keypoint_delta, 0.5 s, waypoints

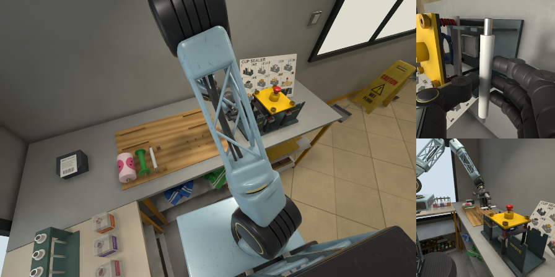R 164 685 708, 62 73 27, -67 68 -30, 13, tips 0 -20 175, 30 17 178, 0 17 178, -30 17 178. Base. Head -19 53. Camera 888, 0 80 60, 100 0 0

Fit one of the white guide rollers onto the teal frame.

R585524541536427515566419528t500507497i500496499m500496499r500497499 B500500500
